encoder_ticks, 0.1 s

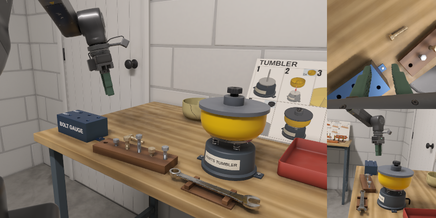R joints 20 44 71 -13 67 75, 554 -299 161, -10 -17 -98, -99 0 10, 34. Torso joints 464. Base. Camera -278 -151 318, 89 -37 -25, -38 -93 1
2279,2549,2860,1905,2811,2897,34,464,0,0,2048

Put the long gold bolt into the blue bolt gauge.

2290,2558,2865,1871,2814,2994,34,464,0,0,2048
